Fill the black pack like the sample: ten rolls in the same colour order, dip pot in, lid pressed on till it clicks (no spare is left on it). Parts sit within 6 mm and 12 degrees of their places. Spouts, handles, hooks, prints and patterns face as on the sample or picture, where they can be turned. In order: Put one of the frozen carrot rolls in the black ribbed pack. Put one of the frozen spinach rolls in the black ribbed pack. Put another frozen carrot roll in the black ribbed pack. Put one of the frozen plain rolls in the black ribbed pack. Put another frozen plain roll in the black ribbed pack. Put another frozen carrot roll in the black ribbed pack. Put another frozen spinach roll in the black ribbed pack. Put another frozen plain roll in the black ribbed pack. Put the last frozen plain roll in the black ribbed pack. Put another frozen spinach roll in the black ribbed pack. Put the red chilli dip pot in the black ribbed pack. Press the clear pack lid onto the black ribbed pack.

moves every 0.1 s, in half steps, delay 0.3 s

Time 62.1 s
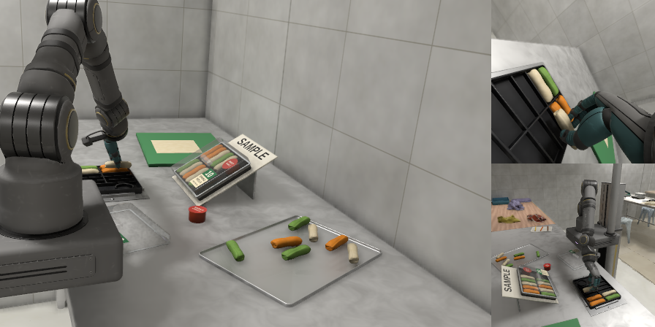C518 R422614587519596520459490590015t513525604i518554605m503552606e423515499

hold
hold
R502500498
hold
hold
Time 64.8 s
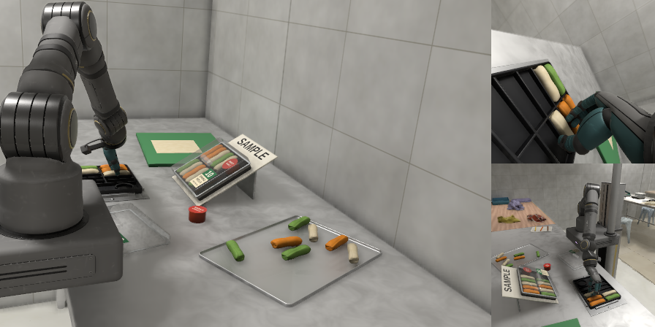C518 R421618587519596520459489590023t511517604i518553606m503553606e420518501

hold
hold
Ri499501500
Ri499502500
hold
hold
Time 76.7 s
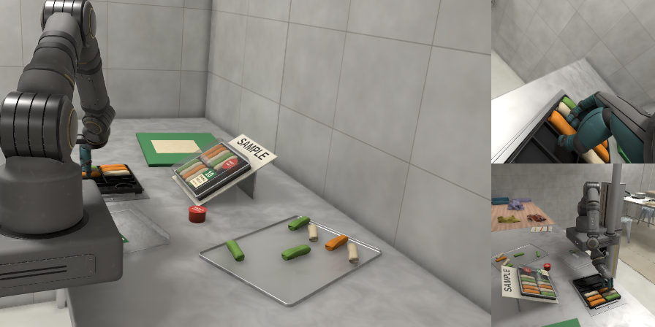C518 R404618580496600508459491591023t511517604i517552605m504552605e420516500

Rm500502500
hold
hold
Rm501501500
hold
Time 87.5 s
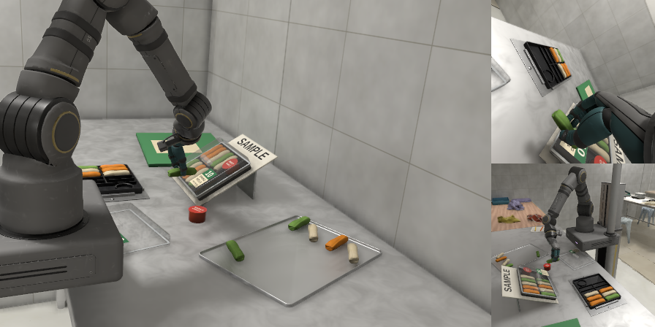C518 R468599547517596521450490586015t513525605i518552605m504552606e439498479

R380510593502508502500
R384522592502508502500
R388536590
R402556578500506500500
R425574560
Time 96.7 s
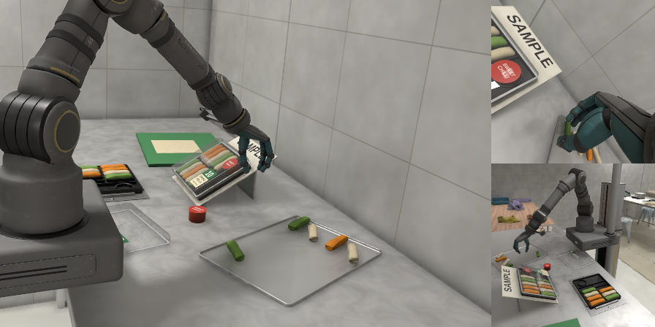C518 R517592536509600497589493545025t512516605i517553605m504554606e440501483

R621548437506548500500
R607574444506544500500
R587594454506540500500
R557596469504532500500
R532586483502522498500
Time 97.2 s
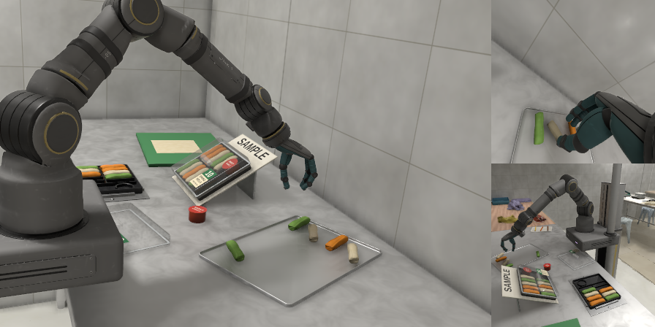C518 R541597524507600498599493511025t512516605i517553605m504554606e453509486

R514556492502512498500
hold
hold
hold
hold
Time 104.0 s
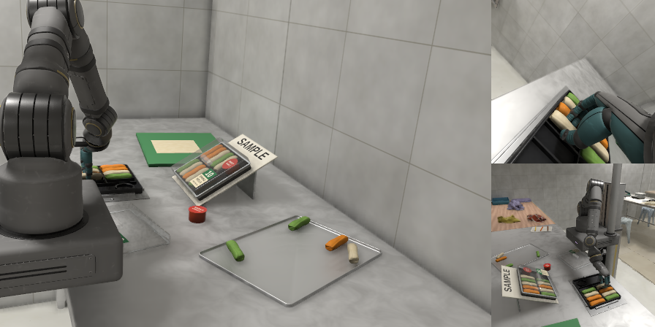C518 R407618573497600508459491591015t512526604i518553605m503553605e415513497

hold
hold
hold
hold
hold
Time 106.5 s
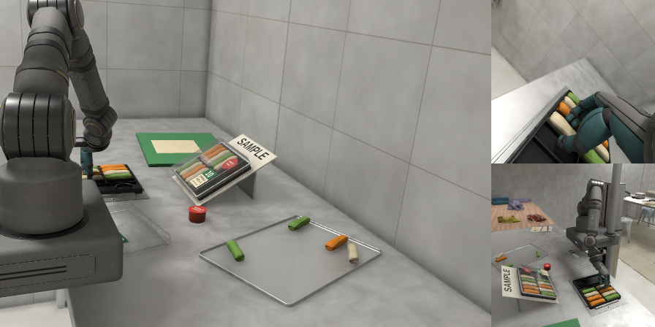C518 R407618574497600508459491591024t511517604i518553605m503554605e415513497

hold
hold
Rm500500501
hold
Rm501499500
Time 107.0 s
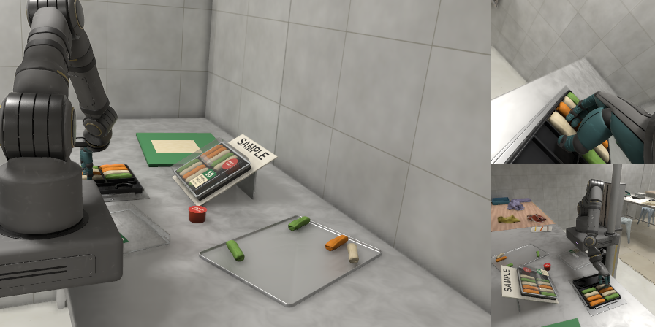C518 R407618574497600508459491591024t511517604i518553605m503554605e415513497

hold
Rm500500499
Rm499501500
hold
Ri500499500
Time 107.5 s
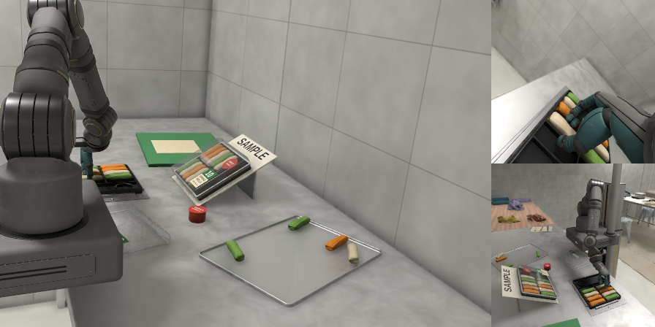C518 R407618574497600508459491591024t511517604i518553605m504552605e415513497

Rm500502501
hold
Ri500501500
Ri500501500
hold
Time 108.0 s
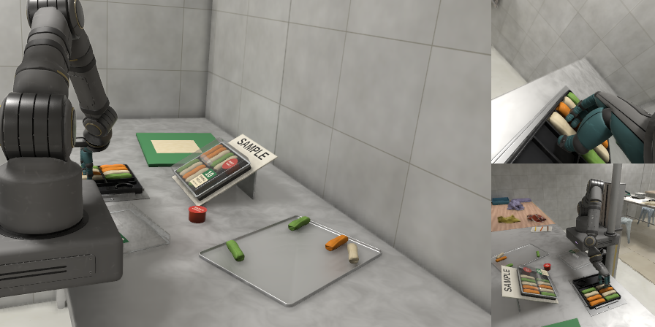C518 R407618574497600508459491591023t511517604i518553605m503553605e415513497

hold
hold
hold
hold
hold
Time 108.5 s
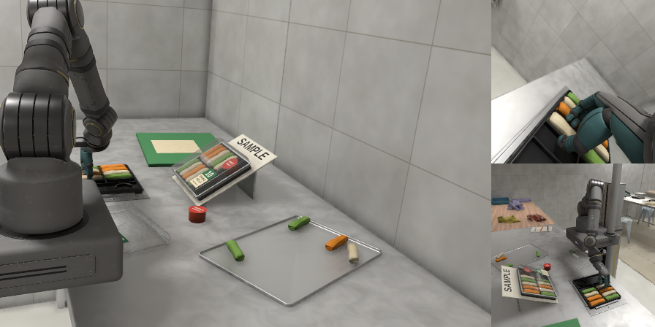C518 R407618574497600508459491591024t511517604i518553605m503553605e415513497

Rm500501500
hold
hold
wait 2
R504476498
R512452494500502500500
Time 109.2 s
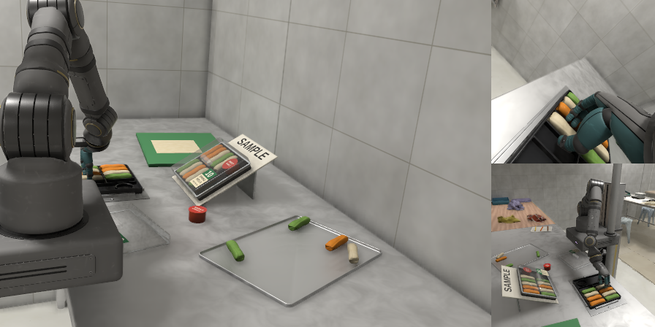C518 R407618574497600508459491591024t511517604i518553605m503553605e415513497

R538428481500510500500
R569420465500518500500e521440446
R599430452500528500500m500499500
R617448442500534500500
R631468437498538500500
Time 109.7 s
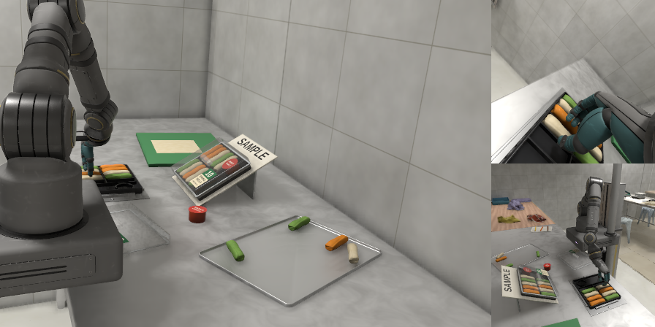C518 R408612573497600508460491591024t511517604i518553605m503554605e417509495

R637482433498542500500
R637490433498546500500
R637494433500548500500
R635498435500550500500e516488480
R631500435500552500500e514492486
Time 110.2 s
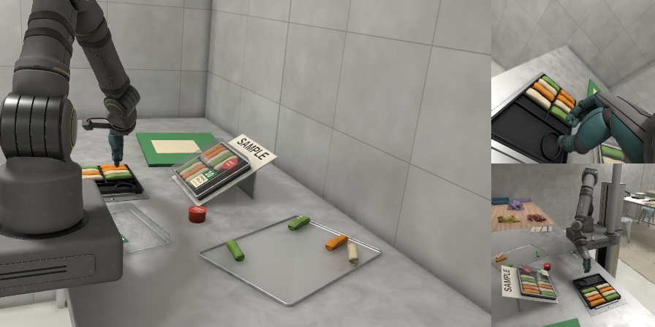C518 R431602562498600508481491598024t511517604i518554605m503553605e423499484

R627500437500552500500e512494490
R625498439498552500500e514496494
R621498441498552500500e516500498
R619498443498552500500
R617500442500552500500
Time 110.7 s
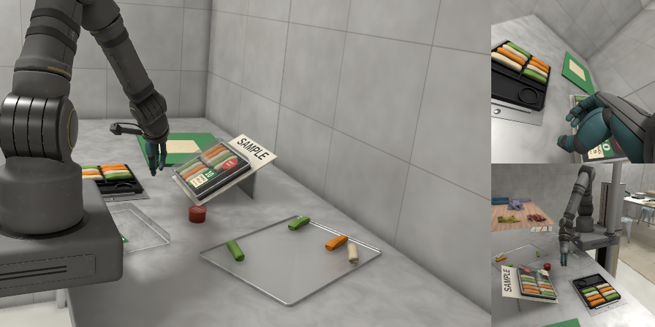C518 R460602549501600508519491598024t511517604i518554605m503553605e427496480

R617500444500552500500
R617498444500552500500
R617498444500552500500
R617498444500552498500
R617500442498552498500
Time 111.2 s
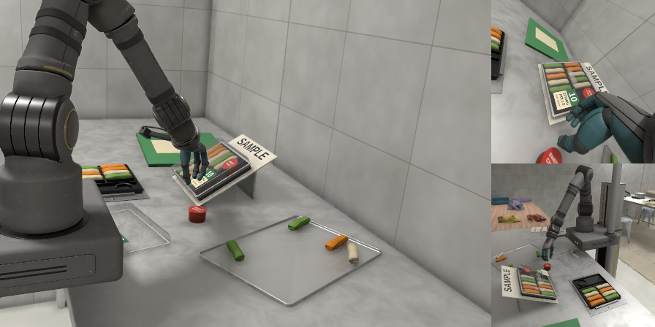C518 R484602538503600507553492585024t511517604i518554605m503553605e432497480

R617498442498552500500
R619500443500552500500
R621498443500552500500
R623500441500552500500
R627498439500552500500
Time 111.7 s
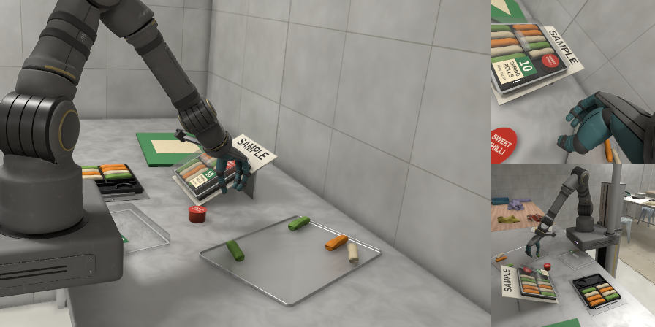C518 R505602528506600505577493564024t511517604i518554605m503553605e437499482

R631498437500552500500
R635500435500550500500
R637502433500550500500
R637508433500546500500e589552476
R637514433500544498500e589562476
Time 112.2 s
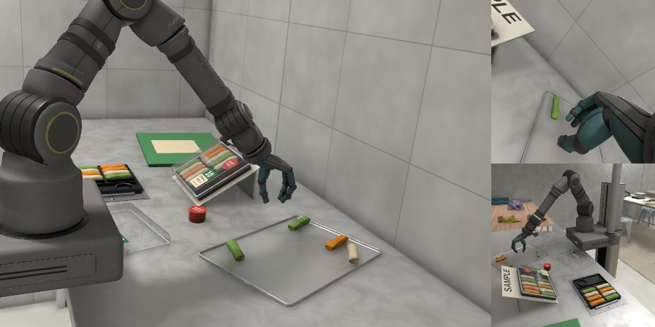C518 R532602515506600502595493529024t511517604i518554605m503553605e454505481

R631530437500540498500e586576480
R621544441500536498500
R591556456500528500500
R559560471500520500500
R528544487
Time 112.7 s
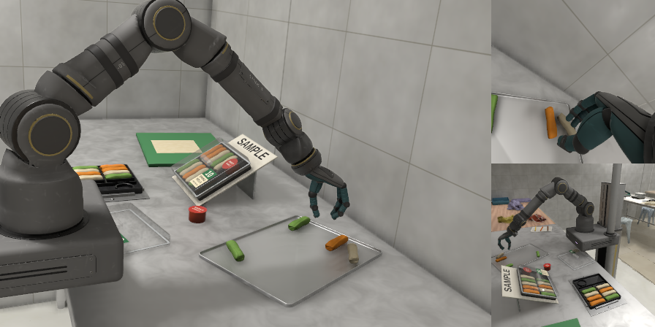C518 R557604504507600500600493501024t511517604i518554605m503553605e468514477

R512526494500504498500
hold
hold
hold
hold
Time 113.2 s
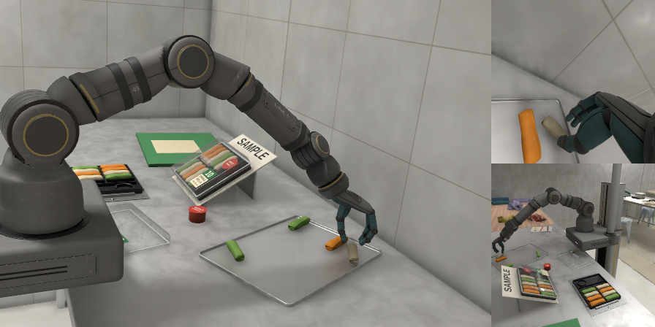C518 R569614498506600499599494487024t511517604i518554605m503553605e477527476

hold
R500504498t501502500i500506500m500507500
R500508498i500507500
R500518498
R500522498
R500526498
R500524498
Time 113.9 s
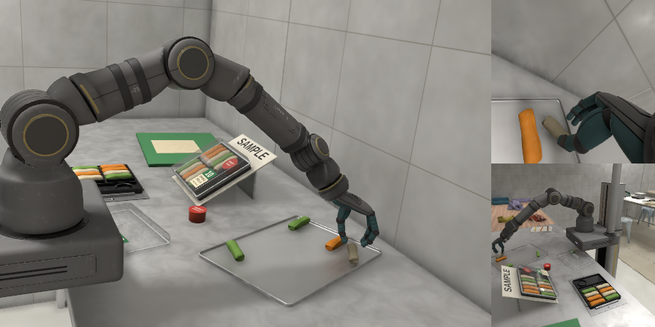C518 R570615498507600499599493487027t512518604i518558605m503558605e478528477

R500518498
hold
hold
R500500500
hold
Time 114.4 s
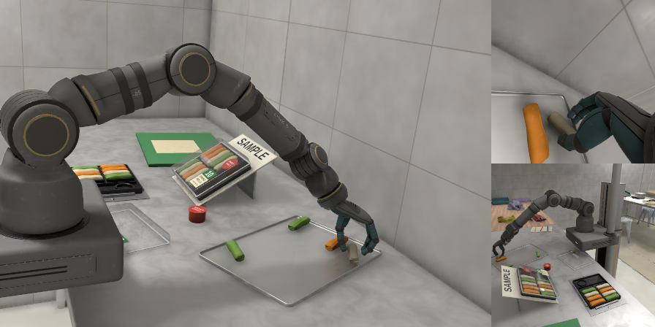C518 R570619498507600499599493487029t512519604i518560605m503560605e478531478

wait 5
Rt501505500i500496500m500495500
hold
Rt500505500i500496500m500495500
Rt500504500i500496500m500495500
Rt500504500i500496500m500495500
Rt500499500i500496500m500499500
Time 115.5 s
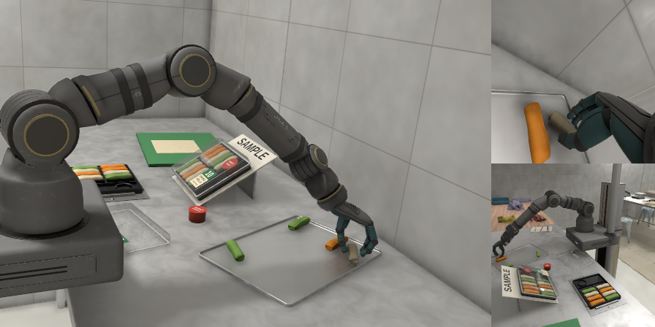C518 R570620498507600499599493487022t513523604i518557605m503556605e478531478

R498500500
Rt500505499i500499500m500498499
R498488500
R498468500
R488440506500494500500i500498499m500497499
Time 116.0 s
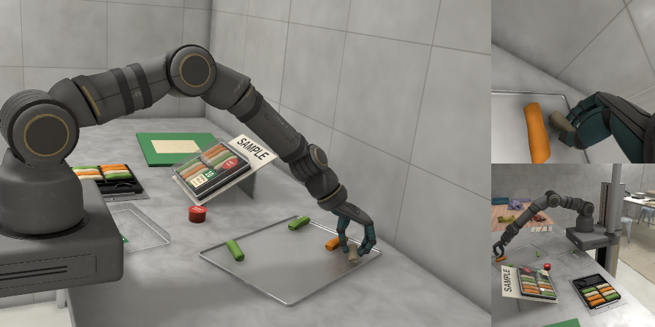C518 R570620498507600499599493487018t513523605i518553605m503553606e478531478

R468414517500486500500
R441406533500476500500
R413414548500468500500
R393436558500462500500
R381456565500456500500
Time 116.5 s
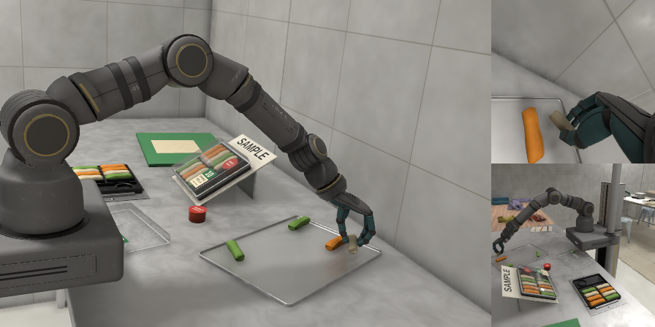C518 R568613499507600499599493489016t513525604i518553605m503553605e476525477

R377474567500454500500
R377486567500450502500
R381494565500450502500
R385498562500450502500
R389500562500450500500
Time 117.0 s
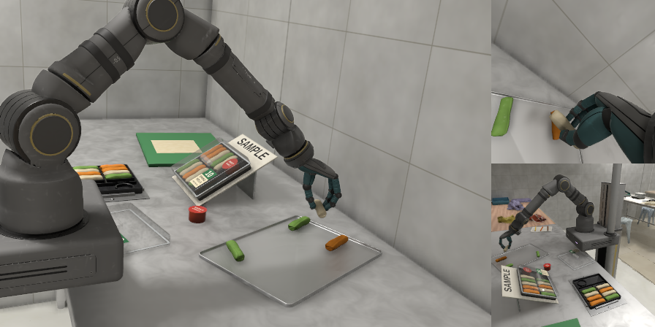C518 R548600510508600501599492515015t513525604i518553605m503552605e462508477

R391502560500450500500
R395502558500450500500
R397500556500450502500
R399500554502450502500
R399500554502450502500e478486490
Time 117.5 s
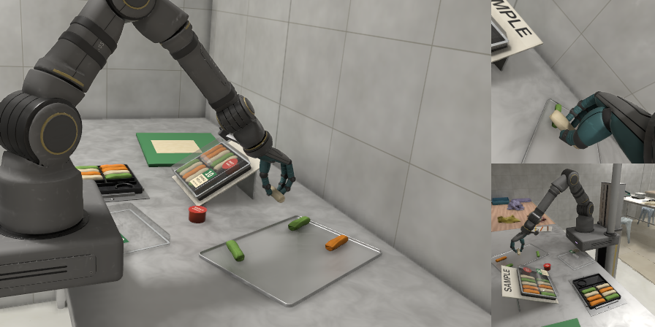C518 R522599524507600504586492551015t513525604i518553605m503552605e448500478

R401500554502450500500
R401500554500450500500
R403500554500450500500
R403500554500450502500
R401500554500450502500
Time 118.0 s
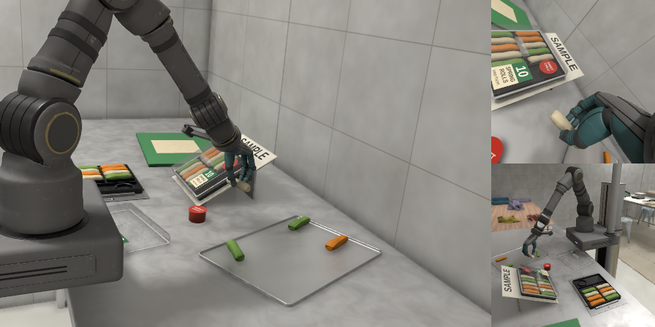C518 R502599535505600506563492577015t513525604i518553605m503552605e443497476

R401500554500450502500
R399500556500448500500
R399500556502448500500
R395500558502450500500e486506520
R393500560502450502500
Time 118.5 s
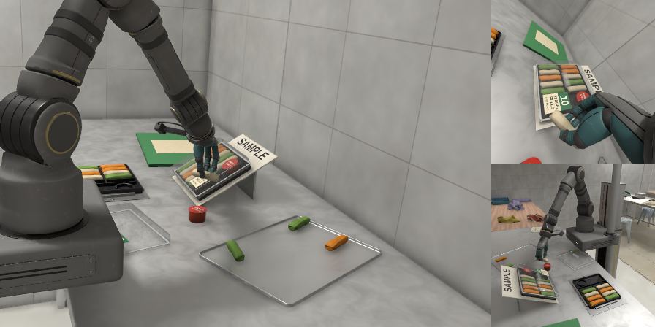C518 R484599545503600507536492593015t513525604i518553605m503552605e442496475

R387500564500450502500
R383502566500450500500
R381504567500452500500
R377512567502452500500
R379524567502456502500
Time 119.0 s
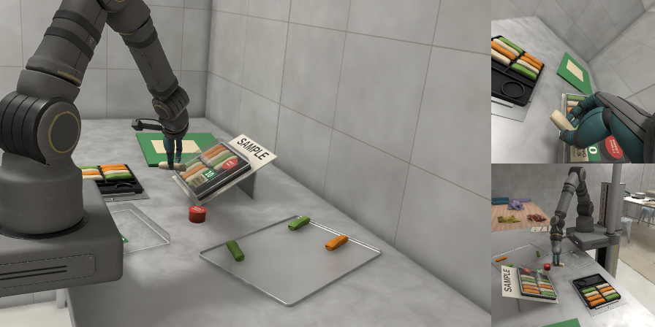C518 R460599558500600508499492600015t513525604i518553605m503552605e439498480

R383542566502460502500
R401560556500466502500
R427574540500474500500
R455576525500482500500
R480566512502492500500
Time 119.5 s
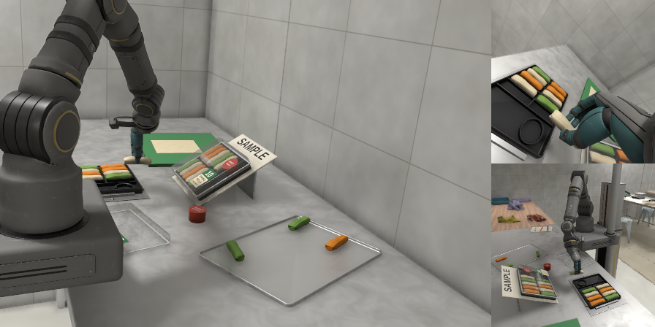C518 R437603570497600508470492595015t513525604i518553605m503552605e437503488

R492546504
R500526500
hold
hold
R502500498
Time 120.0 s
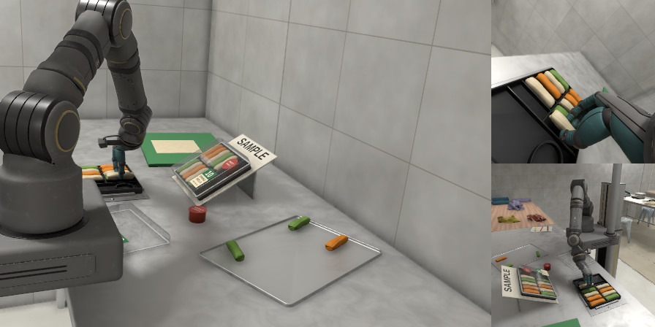C518 R427617576496600508459492591015t513525604i518553605m503552605e438514497

hold
hold
hold
hold
hold
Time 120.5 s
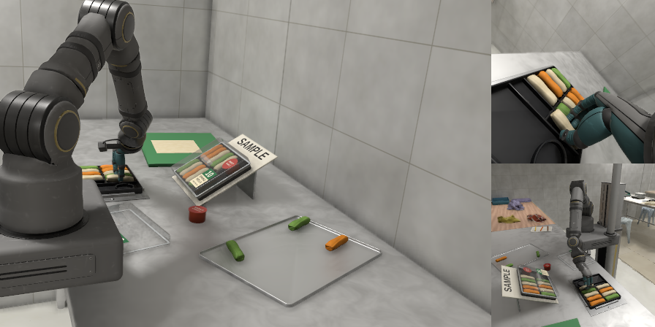C518 R427618576496600508459491591015t513525604i518553605m503552605e439515498

hold
hold
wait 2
Rt499497500i500501500m500502500
Rt500496501m500501500
Rt500496501m500501500
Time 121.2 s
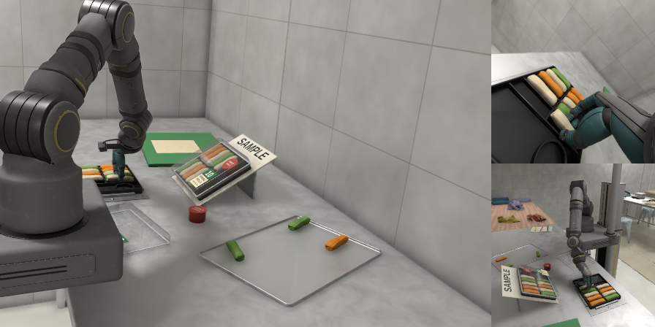C518 R427618576496600508459491591015t513525604i518553605m503552605e439515498

Rt500496500i500501500m500501500
Rt500498500
Ri500501500m500502500
Rt499498500m500502501
Rt500498500m500501501
